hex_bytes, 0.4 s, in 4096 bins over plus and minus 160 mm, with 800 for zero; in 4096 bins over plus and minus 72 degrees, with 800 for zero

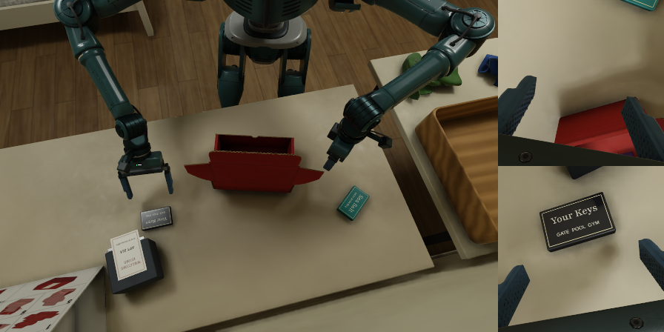R -283 833 259, 8 79 -61, -99 0 -14, 110. L 259 746 347, 0 100 0, -57 0 -82, 86. Base. Camera 896, 1 92 38, 100 -1 0

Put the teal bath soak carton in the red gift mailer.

800800800800800800000B138538957FF7F64CC378800800800
